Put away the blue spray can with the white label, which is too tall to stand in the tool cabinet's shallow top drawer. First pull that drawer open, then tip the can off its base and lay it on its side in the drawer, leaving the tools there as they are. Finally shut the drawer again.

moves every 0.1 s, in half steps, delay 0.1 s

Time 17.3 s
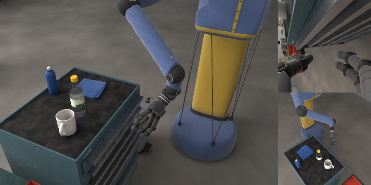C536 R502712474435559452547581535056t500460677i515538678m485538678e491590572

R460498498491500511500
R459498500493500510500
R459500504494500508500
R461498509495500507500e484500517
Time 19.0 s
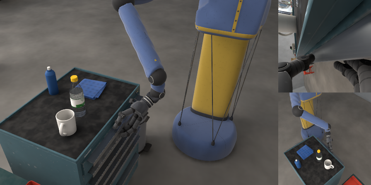C536 R480713476429547448538588528047t500465677i515534678m485534678e484587580

R504496502t500506500i500495500
Rt500506500i500495500m500495500
Rt500506500i500495500m500496500
Rt500506500i500495500m500496500
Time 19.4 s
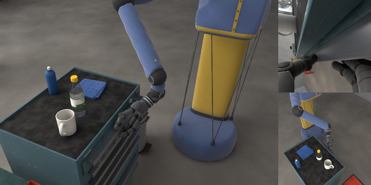C536 R480713476429547448538588528034t500472677i515528678m485528678e484587580

Rt500500499i500495500m500496500
Rt500499499i500495500m500496500
Ri500495500m500496500
Ri500495500m500496500
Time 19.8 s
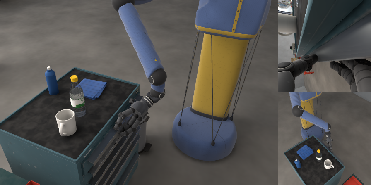C536 R480713476429547448538588528028t500472677i515522678m485524678e484587580

Ri500495500m500496500
Ri500495500m500496500
Ri500495500m500496500
Ri500495500m500496500
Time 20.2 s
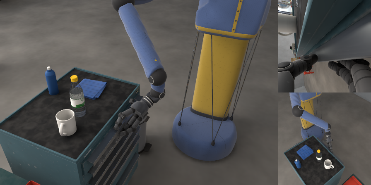C536 R480713476429547448538588528024t500472676i515516678m485519678e484587580

Ri500495500m500496500
Ri500499500m500496500
Rm500495500
hold
Ri500500499m500495500
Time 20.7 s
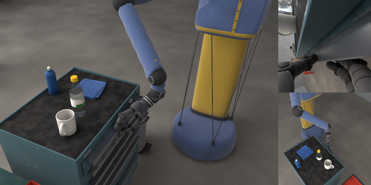C536 R480713476429547448538588528020t500472676i515514679m485514678e484587580

Rm500495500
Rm500495500
Rt500505499i500495499m500498499
Rt500510497i500491497m500496497
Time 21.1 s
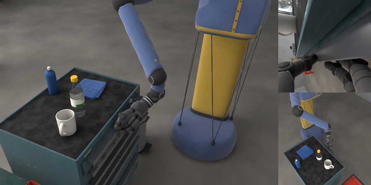C536 R480713476429547448538588528018t500472676i515515678m485508678e484587580

Rt500514495i500488495m500493495
Rm500493496
Rt500513495i500489496m500491496
Rt500515495i500489496m500490496
Rt500517494i500487496m500488495
Rt500519493i500486495m500487494
hold
R509494500
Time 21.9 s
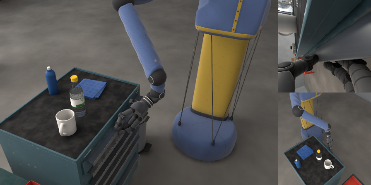C536 R480713476429546447537589527012t500475676i515511677m485508677e484587580

R517494496
R531494489
R545494482
R560494476
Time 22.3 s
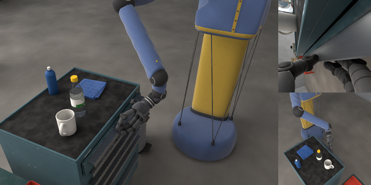C536 R483713475429546447537589527012t500475676i515511677m485508677e485589579

R572494470e538536468
R583496464e545540461
R591494461e552546460
R591494461
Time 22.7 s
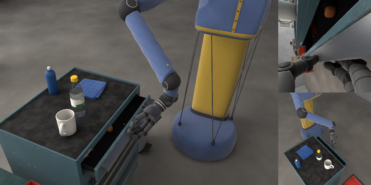C536 R498713468429546447537589527012t500475676i515511677m485508677e492596573

R592494459
R594494460
R594494460e567536455
R592494459
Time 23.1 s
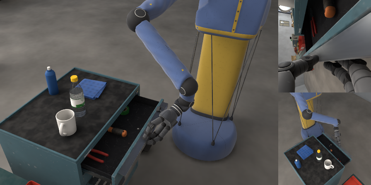C536 R516713460429547448538589527012t500475676i515511677m485508677e503607565

R594494458
R594494460
R592494459
R591494461
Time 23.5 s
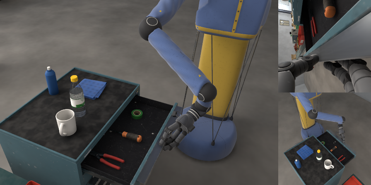C536 R535713451429546448538589527012t500475675i515511677m485508677e518615557

R589494460
R578494466e572506464
R564494473
R542494483
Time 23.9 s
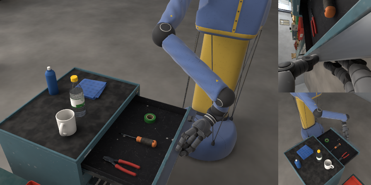C536 R553713443429546448537589527012t500475675i515511677m485508677e538620548

hold
hold
hold
Rt500509497i500493498m500493497
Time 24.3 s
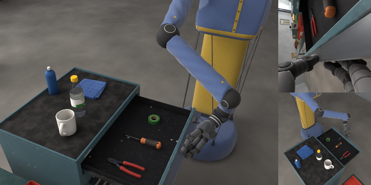C536 R555713442429546447537589527012t500476675i515512677m485508677e540620547

Rt500499500i500499500m500499500
R502496501t500498500i500501500m500502500
Rt500497500i500501499m500503500
Rt500496500i500502499m500504500
Rt500491500i500511499m500514500
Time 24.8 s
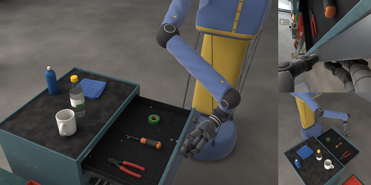C536 R555713441429547448538588527017t500473675i515515678m485510677e540620547

R503496503t500484501i500517500m500530500
Rt500477501i500526500m500539499
R503498503t500473501i500527501m500527501
Rt500478500i500526500m500523500
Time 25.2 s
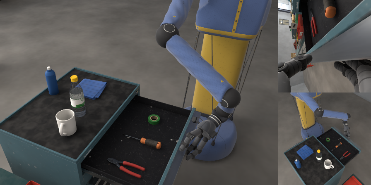C536 R555712442429547448538588528062t500453677i515535678m485541678e539620548

Rt500489500m500512501
Rt500498500
Rt500504500
hold
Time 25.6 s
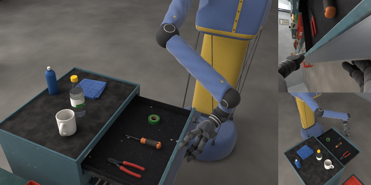C536 R555713442429547448538588528095t500438677i515556678m485557678e539620548

hold
Rt500501500
R504498502
hold
R503500503
hold
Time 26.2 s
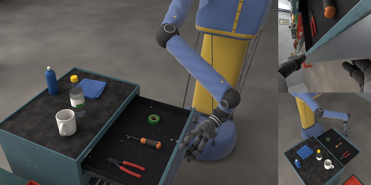C536 R555713442429547448538588528092t500442677i515556678m485557678e539620547

R502500501
R502498501
R517496496
R541492485
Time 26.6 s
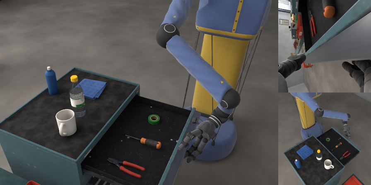C536 R555713442429547448538588528092t500442677i515556678m485557678e540620547

R555466478499498497500
R550424480495492491500
R526390490491488481500
R501376503488484473500e380408526
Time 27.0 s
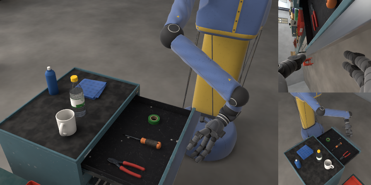C536 R565703437433549444541587527093t500442677i515556678m485557678e538614546

R483378514485480469500e353392547
R467396525488480468500
R460414531489482469500
R454426535491482470500e363398589
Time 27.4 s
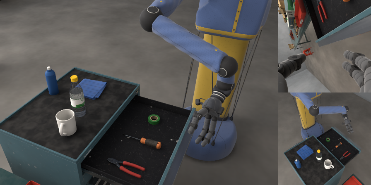C536 R562682439450555433554580525093t500442677i515556678m485557678e515599554

R449446541493482471500e372408599
R443456545493484471500e380430611
R438466547494484469500e384458626
R433472549494484469500e391474636
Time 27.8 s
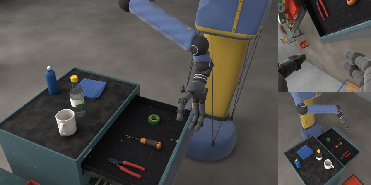C536 R551671447470559425567569527093t500442677i515557678m485557678e489581573

R429480552495484467500e404488641
R429480554495484467500e413498645
R423482558495486465500e419508652
R417484562496488463500e432512652
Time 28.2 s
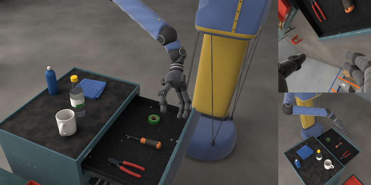C536 R535665459494561421580551533093t500442677i515557678m485557678e465578609

R407486569499490462500e444510650
R397482573502492460500e453504650
R392480578504498460500e464498639
R394480578506504466500
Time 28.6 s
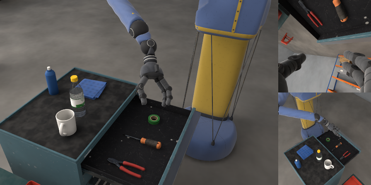C536 R517663471513560421588530537093t500442677i515557678m485557678e457578632

R398482575508510471500
R398482575509516474500e489494602
R399482576511524479500e493486593
R399480576512530483500e497486583
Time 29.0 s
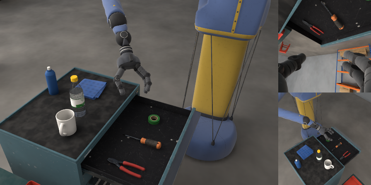C536 R491659490520561423596505529093t500442677i515557678m485557678e452576661

R402482575512536488500e498490584
R405482574510540491500e502492577
R405484572511546496500e502490566
R405482572510550498500e506490557
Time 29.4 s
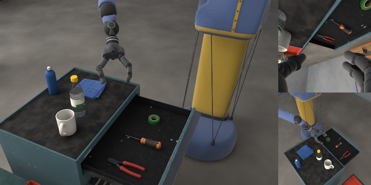C536 R469656506504565424600494501093t500442677i515557678m485557678e452573679

R411482568506550501500e504494552
R414482567505552504500e504494541
R418484565504552506500e505496528
R417482562501552507500e504496521
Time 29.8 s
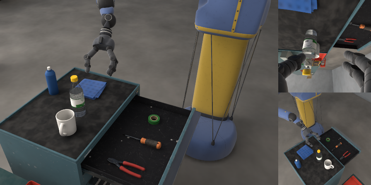C536 R451653520481568429595494469093t500442677i515557678m485557678e453572687

R417488562500550509500
R414494563500550509500
R408504562498552510500
R405518559497552512500
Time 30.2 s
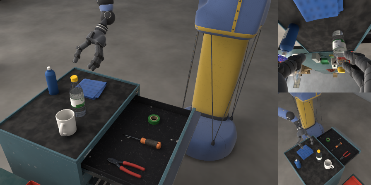C536 R431651534453566441577498436093t500442677i515557678m485557678e454572692

R407542549496548514500e496508470
R415562535494542513500
R440566518496528509500
R467560505
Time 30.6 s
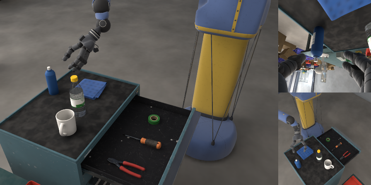C536 R410660544431560459551499414093t500442677i515557678m485557678e453574687

R487536501
hold
hold
hold
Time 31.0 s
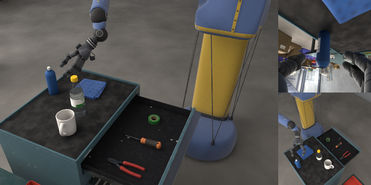C536 R404669545428559462546500411093t500442677i515557678m485557678e453576684

R503498499
hold
hold
R503496499
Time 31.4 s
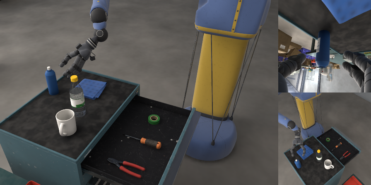C536 R405669545428559462547500411093t500442677i515557678m485557678e453577684

R503496499
hold
hold
R488508497t500504500i500495501m500496500
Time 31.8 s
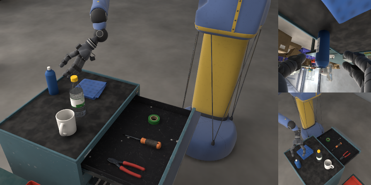C536 R405669545428559462547500412093t500442677i515557678m485557678e453577684

R472522490
R458534482t500504500i500495500m500496500
R450540479t500504500i500495500m500496500
R454536480t500504500i500495500m500495500
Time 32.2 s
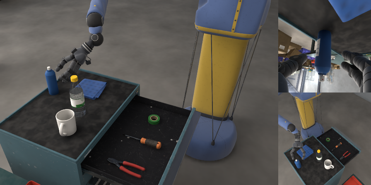C536 R395677541428559463546500411083t500446677i515551678m485553678e452579678

R463528484t500504500i500495500e498508469
R475518487t500505500i500495500m500495500
R485510489t500505500i500495500m500495500
R491504496t500505500i500495500m500495500
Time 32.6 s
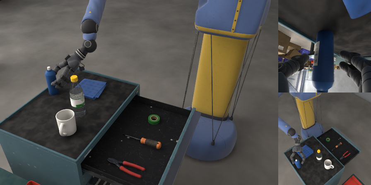C536 R389682538428559463546500411074t500451677i515546678m485548678e452580674

Rt500505500i500495500m500495500
Rt500505500i500495500m500495500
Rt500505500i500495500m500495500
Rt500505500i500495500m500494500
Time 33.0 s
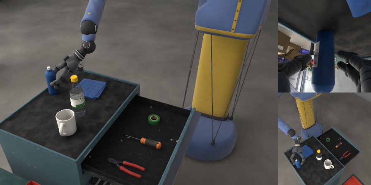C536 R388683538428559462547500411062t500457677i515540678m485542679e452580673

Rt500505500i500494500m500494500
Rt500505500i500494500m500494500
Rt500505500i500494500m500494500
Rt500501500i500494500m500494500
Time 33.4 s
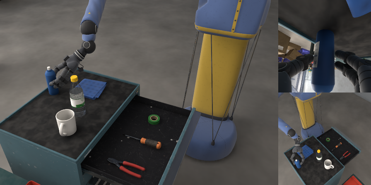C536 R388683538428559462547500412050t500462677i515534678m485536679e452580673

Ri500499500m500494500
Rt500504499i500496499m500497499
Rt500514497i500491498m500492498
Rt500521494i500485496m500487496
Rt500523493i500483495m500484495
Ri500482495m500483495
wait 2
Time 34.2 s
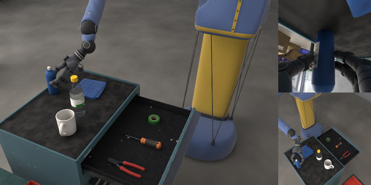C536 R388683538428559462547500412045t500465676i515532678m485532678e452580673

hold
R504494502
R504492502
hold
R504494502
R504494502
hold
R504478502
R504452502
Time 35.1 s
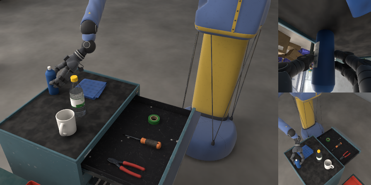C536 R388682538428559462547500412045t500465676i515532678m485532678e452580673

R506420501503492499500
R511390500511478496500
R525378498516468494500e501458542
R544378495520460494500
